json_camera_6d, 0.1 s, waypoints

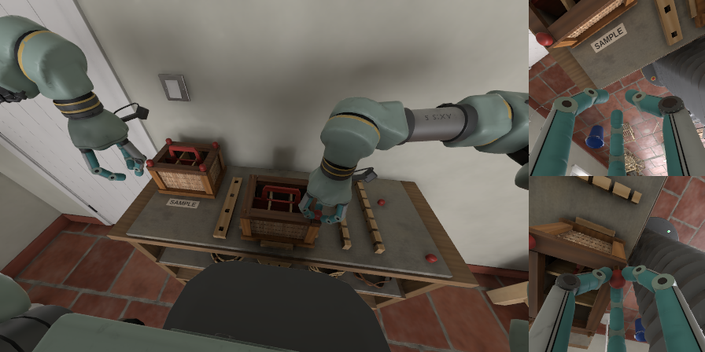R 136 93 443, 0 70 72, -30 68 -67, 16, tips 0 -15 146, 14 8 146, -14 8 146. L -333 -14 436, 0 70 72, 99 9 -9, 26, tips 0 21 147, 18 -11 147, -18 -10 147. Base. Camera 567, 0 -70 -72
{"right": {"position": [0.136, 0.093, 0.443], "rotation": [0.955, 0.214, -0.205, -0.296, 0.683, -0.668], "gripper": 0.016, "thumb": [0.000, -0.015, 0.146], "index": [0.014, 0.008, 0.146], "middle": [-0.014, 0.008, 0.146]}, "left": {"position": [-0.333, -0.014, 0.436], "rotation": [0.129, -0.709, 0.694, 0.992, 0.094, -0.087], "gripper": 0.026, "thumb": [0.000, 0.021, 0.147], "index": [0.018, -0.011, 0.147], "middle": [-0.018, -0.010, 0.147]}, "base": [0.000, 0.000, 0.000]}

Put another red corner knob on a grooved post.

{"right": {"position": [0.135, 0.091, 0.442], "rotation": [0.958, 0.210, -0.196, -0.287, 0.688, -0.667], "gripper": 0.002, "thumb": [0.000, -0.005, 0.142], "index": [0.001, 0.001, 0.139], "middle": [-0.001, 0.001, 0.139]}, "left": {"position": [-0.334, -0.014, 0.436], "rotation": [0.127, -0.707, 0.696, 0.992, 0.094, -0.086], "gripper": 0.026, "thumb": [0.000, 0.021, 0.147], "index": [0.018, -0.011, 0.147], "middle": [-0.017, -0.010, 0.146]}, "base": [0.000, 0.000, 0.000]}
